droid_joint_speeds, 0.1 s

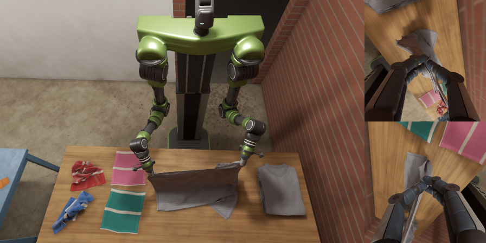R joints 18 -6 124 32 -76 141, 494 -273 1102, 20 6 -98, -88 -42 -21, 0, tips 0 -7 146, 12 4 147, -12 5 148. L joints 15 -3 143 30 -88 147, 472 252 1227, 33 0 -94, 82 -48 29, 0, tips 0 9 146, 12 -4 147, -12 -4 147. Torso joints 814. Base. Camera 752 -91 2293, -46 1 -89, 1 100 0

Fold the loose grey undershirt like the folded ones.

[0.06, -0.17, -0.01, 0.01, -0.09, -0.10, 1.00, 0.000, 0.000, 0.000, 0.000, 0.000, 0.000, 0.000, 0.000, 0.000, 0.05, -0.20, 0.02, 0.01, -0.07, -0.07, 1.00, 0.000, 0.000, 0.000, 0.000, 0.000, 0.000, 0.000, 0.000, 0.000, 0.000, 0.000, 0.000, 0.00]
